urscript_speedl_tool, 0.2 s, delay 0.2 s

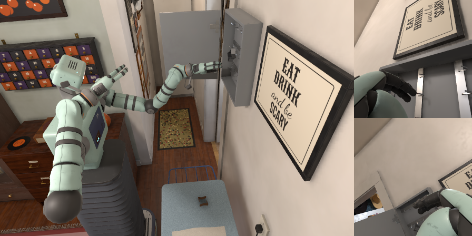R -255 323 724, 20 -1 98, 89 -42 -18, 81, tips 13 -10 103, 18 89 104, 3 90 105. L 162 439 960, 98 11 17, -20 66 73, 59, tips 13 -4 105, 18 -76 106, 4 -75 105. Camera 1972, -4 60 80, 100 7 0

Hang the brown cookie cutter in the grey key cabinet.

speedl(in_tool([0.000, 0.000, 0.006, 0.00, 0.00, 0.00]), a=5) # right
rq_move(0) # right
set_thumb([0.000, 0.000, 0.000]) # right
set_index([0.000, 0.000, 0.000]) # right
set_middle([0.000, 0.000, 0.000]) # right
speedl(in_tool([0.226, 0.005, -0.047, 0.00, 0.65, 0.31]), a=5) # left
rq_move(44) # left
set_thumb([0.000, 0.007, 0.000]) # left
set_index([0.000, -0.008, 0.000]) # left
set_middle([0.000, -0.005, 0.000]) # left
